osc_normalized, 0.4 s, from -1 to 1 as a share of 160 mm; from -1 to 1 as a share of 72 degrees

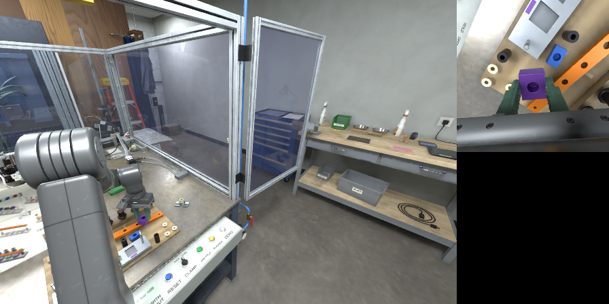R 552 -237 124, 0 0 -100, 76 65 0, 35. Base. Camera -106 -69 707, 61 -67 -42, -74 -67 0

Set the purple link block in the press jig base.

[-0.136, 0.323, 0.053, 0.002, 0.001, 0.396, 0.54, 0.000, 0.000, 0.000]
